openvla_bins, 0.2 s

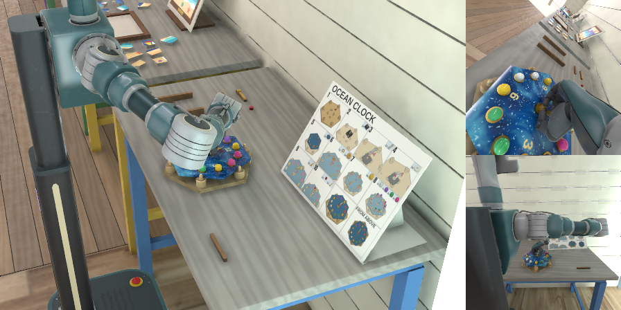R -66 -9 1837, 1 83 56, -30 -53 79, 1, tips 17 34 105, 19 55 106, 7 45 62, -10 42 56, -22 42 51. Base. Camera 1049, 0 -83 -55

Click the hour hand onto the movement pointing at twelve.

129 126 126 128 128 128 0 128 128 128 128 128 128 128 128 128 128 128 128 128 128 128 128 128 128
